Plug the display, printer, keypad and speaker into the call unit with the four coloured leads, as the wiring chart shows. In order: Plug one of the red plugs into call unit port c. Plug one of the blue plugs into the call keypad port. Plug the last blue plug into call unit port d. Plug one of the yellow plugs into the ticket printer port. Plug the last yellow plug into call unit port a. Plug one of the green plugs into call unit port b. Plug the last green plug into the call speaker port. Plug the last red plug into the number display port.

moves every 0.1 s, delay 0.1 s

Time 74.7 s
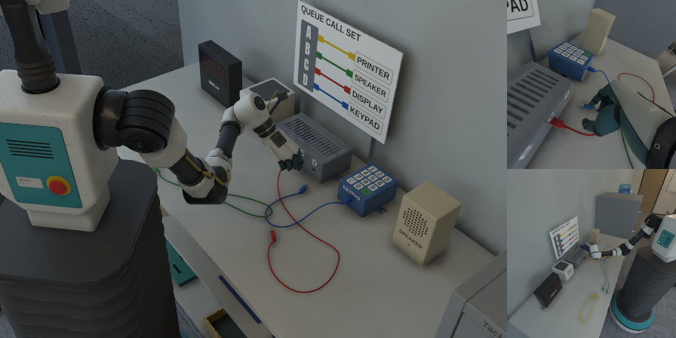C541 R531764552525595521563500422014t515526625i515568626m506543574r490541565l479539560e470727489

R507513485506491494500t500501500
R510517481508488493500
R511516481508487493500
R510517481508488492500
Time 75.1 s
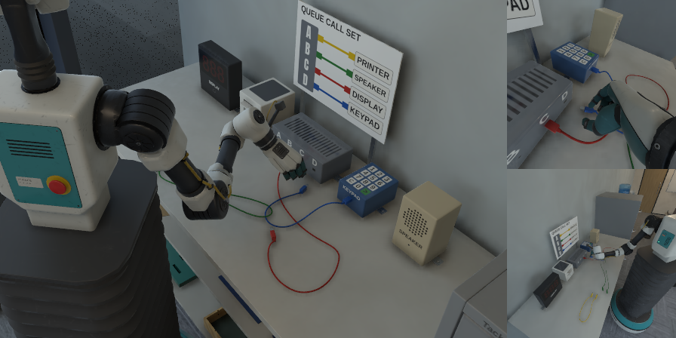C541 R535770547529590532573501432013t515527625i515566626m506543574r490540566l479539560e472732472

R508517483508489493500
R504516490505493496500
R501515496502497498500
R499512500
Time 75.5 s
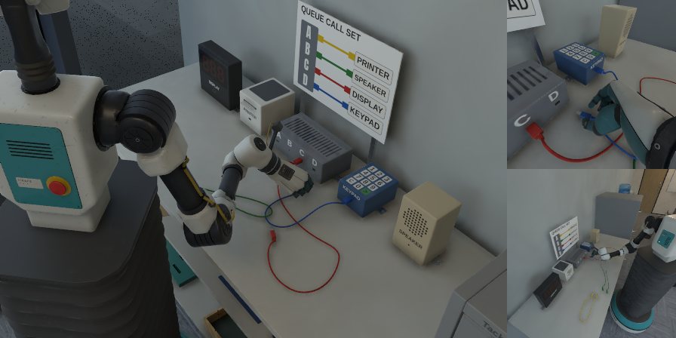C541 R538776542531585543581500442013t515527625i515566626m506543574r490540566l479539560e473733461

R499509500
R499504500
hold
hold
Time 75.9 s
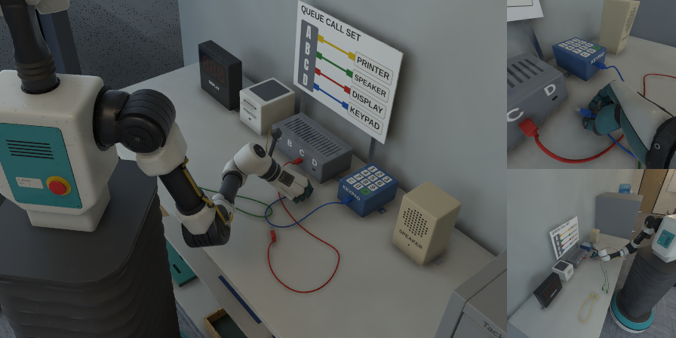C541 R538781542531584544581500442012t515527625i515566626m506543574r490540566l479539560e472734461

Rt500505500i500494500
hold
Rt500505500i501493500
Rt500505500i501493500
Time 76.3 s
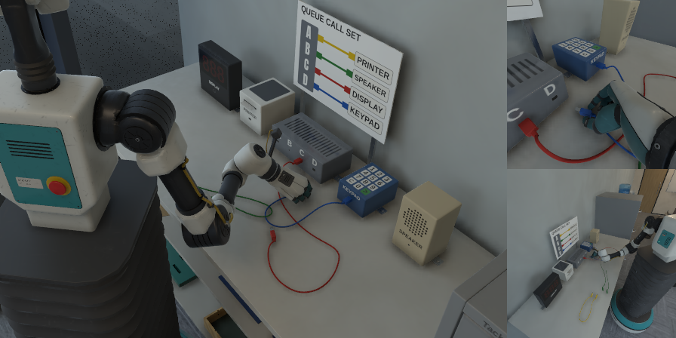C541 R538781542531584544581500442005t515532625i515561626m506544574r490540566l479539560e472734461

Rt500505500i501494500
Rt500505500i501493500
Rt500504498i501495498m500500499
Rt501509497i502489496m500500497r500500498l500501498
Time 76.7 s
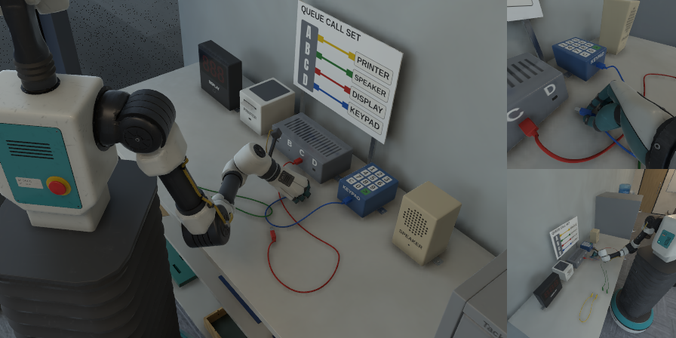C541 R538781542531584544581500442002t515534625i516557627m506544574r490540566l479539560e472734461

Rt501515494i502485493r500500497l501500497
Rm500500497
Rt502516495m500500497r500500497l501501497
Ri503485494m500500497r500500497l501500497
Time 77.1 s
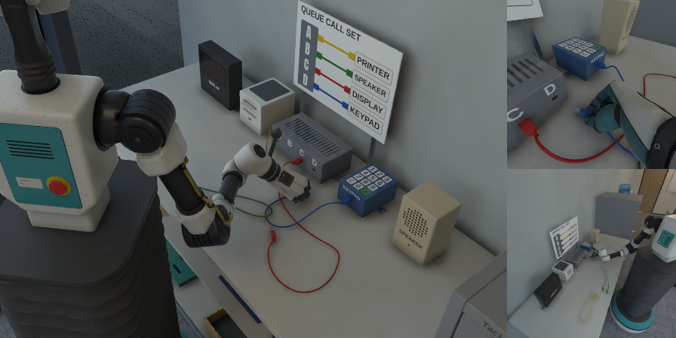C541 R538781542531584544581500442000t515534624i516556625m507544571r490540563l479539557e472734461

Rm500500497
Rm500500497r500500497l500500498
hold
Rm500500497r500501497l500500498
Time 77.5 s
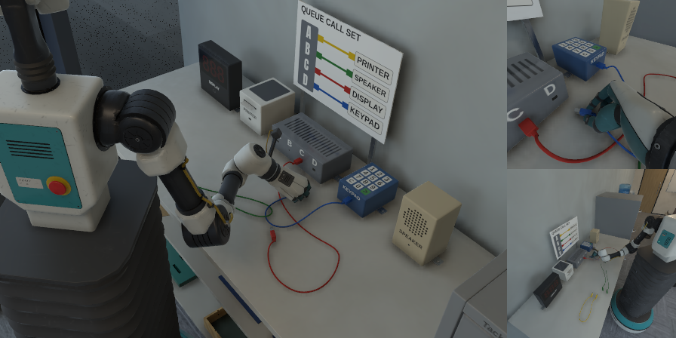C541 R538781542531584544581500442000t515535624i517556626m507544566r491540558l479540553e472734461

hold
R499499501m500500497l500501498
hold
Rm500501498r499501499
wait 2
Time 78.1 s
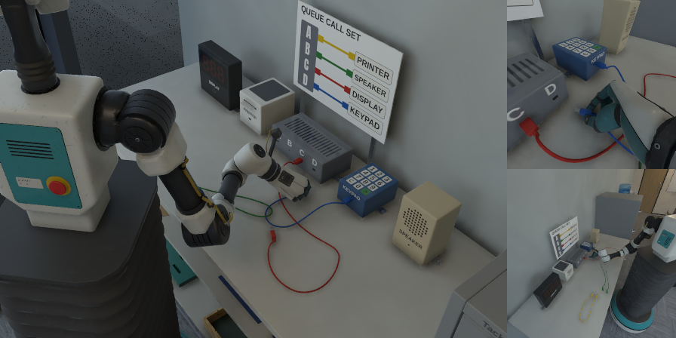C541 R538781542531584544581500442001t515535624i517556626m507544563r490541557l479541551e472734461

R499490499503500504500t503519493i502481492r500502499l500501500
R498483497507500509500t504520493i503480492
R498485497512500515500t504521493
R497492498516500520500
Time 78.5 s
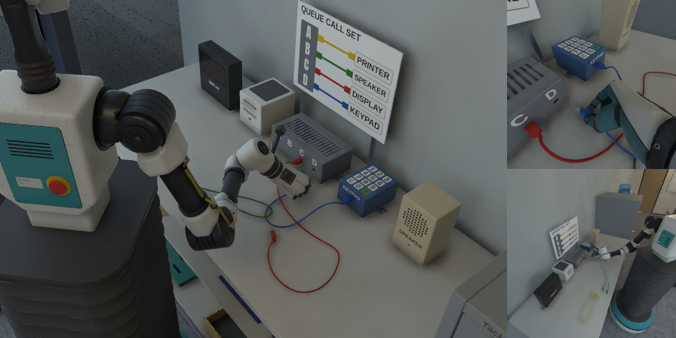C541 R537777541524584550581511442001t515535624i516556626m507545563r490543556l478541551e475733458

R497497500519501523500
R496499500520503524500
R495500501520504524500
R495499502520505524500
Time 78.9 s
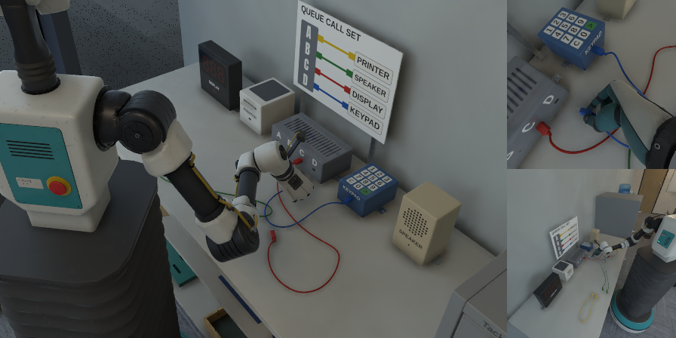C541 R535776542500570571569551449000t515535624i516556626m507545563r490543556l478542551e488727447

R496498502519507524500
R497497503519508524500
R498496504519509523500
R499495504518510524500
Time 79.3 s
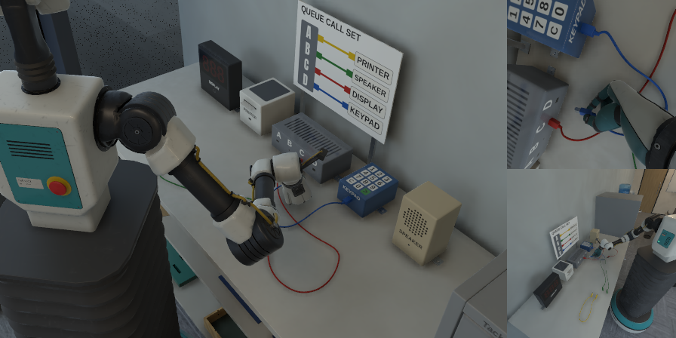C541 R533775544489546588541583462000t515535624i516556626m507545563r490543556l478542551e500717437

R500495504517511524500
R503495505516512523500
R506497506515514523500
R508499508514514522500
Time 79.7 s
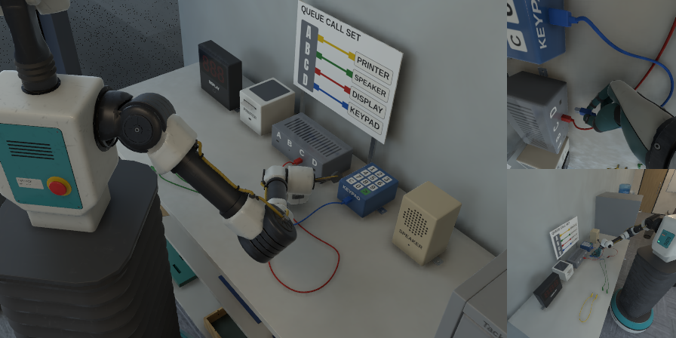C541 R534773547494519598504598481000t515535624i516556626m507545563r490543556l478542551e506710434

R510502509510510516500
R510504508506506510500
R505502505
hold
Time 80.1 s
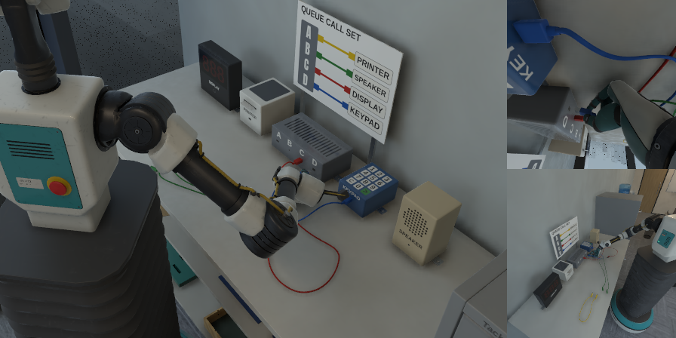C541 R539774550505505600481598496000t515535624i516556626m507545563r490543556l478542551e507710438

hold
hold
R499499500500500500500
R501499501t503518493
R503498503
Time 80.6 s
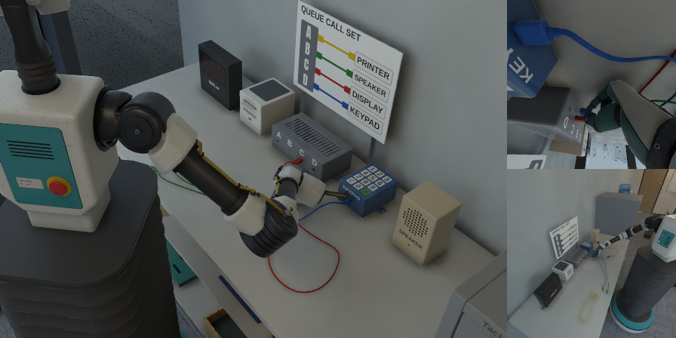C541 R539774550505505600481598496000t515535624i516556626m507545563r490543556l478542551e507710438

R503498504t502517494i503481492
hold
Rt502517494i503482493
R499498500
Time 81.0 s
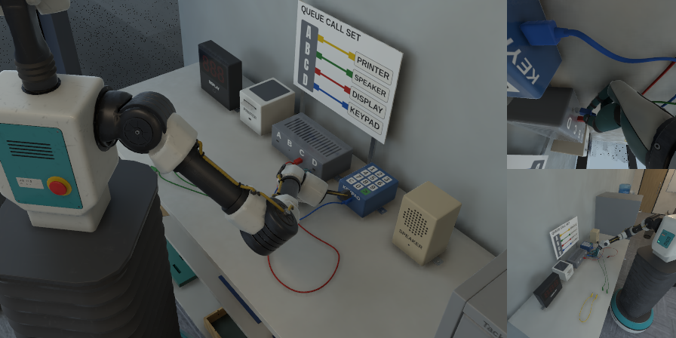C541 R540774551505505600481598496001t515535624i516556626m507545563r490543556l478542551e507710439

Rt502516494i503483493
hold
R500498501
R501498502
R502498503
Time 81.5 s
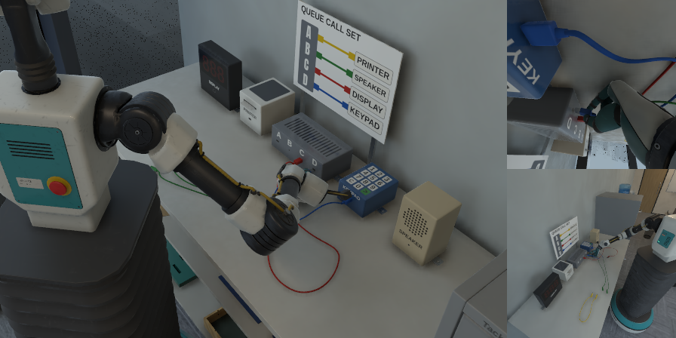C541 R540774551505505600481598495001t515535624i516556626m507545563r490543556l478542551e507710439

R502499503
R502499503
R502498503
R504498504
